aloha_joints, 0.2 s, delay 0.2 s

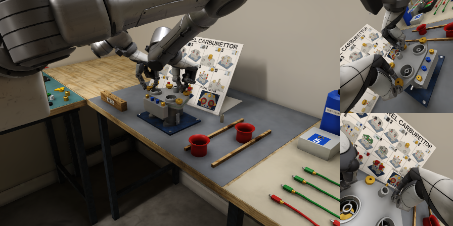R joints 96 32 -112 107 44 -60 117, 653 20 124, 0 1 -100, 100 1 0, 0, tips 19 48 130, 19 55 132, 7 48 68, -11 46 61. L joints 86 63 -114 124 26 -38 85, 584 149 121, 0 0 -100, -85 53 0, 6, tips 16 -37 133, 16 -69 135, 7 -48 68, -11 -46 61. Torso joints 766. Base. Camera -52 -726 537, 58 68 -45, 76 -65 -2
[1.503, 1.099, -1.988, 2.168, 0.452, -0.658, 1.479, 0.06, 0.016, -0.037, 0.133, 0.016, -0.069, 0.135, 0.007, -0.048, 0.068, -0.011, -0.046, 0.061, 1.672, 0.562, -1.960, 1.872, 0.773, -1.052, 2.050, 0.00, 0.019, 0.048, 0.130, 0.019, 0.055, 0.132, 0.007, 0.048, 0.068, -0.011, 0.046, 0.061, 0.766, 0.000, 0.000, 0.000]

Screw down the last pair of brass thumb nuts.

[1.512, 1.096, -1.994, 2.163, 0.462, -0.634, 1.454, 0.00, 0.019, -0.069, 0.119, 0.024, -0.030, 0.116, 0.007, -0.049, 0.067, -0.011, -0.047, 0.059, 1.672, 0.575, -1.964, 1.876, 0.783, -1.067, 2.053, 0.00, 0.016, 0.038, 0.134, 0.017, 0.063, 0.135, 0.006, 0.047, 0.080, -0.011, 0.043, 0.071, 0.766, 0.000, 0.000, -0.001]
